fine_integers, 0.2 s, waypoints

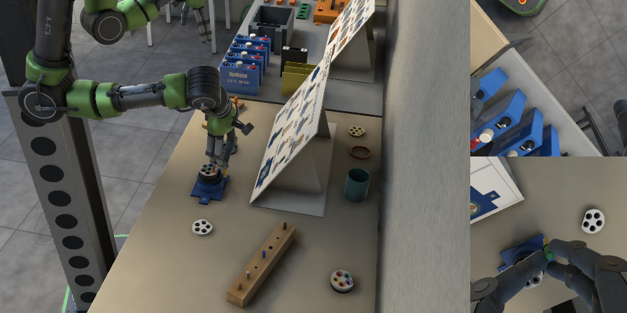R 336 -218 999, -1 -11 -99, -58 -81 9, 0, tips 0 -9 145, 12 8 147, -12 4 145. L 272 421 1042, 0 0 -100, -51 86 0, 126, tips 0 75 145, 12 -74 147, -12 -74 147. Base. Camera 302 -1180 1802, 5 77 -64, 100 -7 0
33582,-21786,99917,28900,-9257,367,0,0,-867,14504,1152,845,14694,-1152,384,14477,27206,42056,104214,8231,-30304,-5,12610,0,7518,14543,1152,-7407,14654,-1151,-7408,14654,0,0,0

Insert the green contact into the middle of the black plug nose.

30459,-16086,100076,28818,-9800,439,0,0,-446,14350,1151,96,14395,-1151,440,14444,27175,42060,104222,8232,-30309,-11,12610,0,7519,14542,1151,-7410,14652,-1152,-7410,14652,10,-5,-1
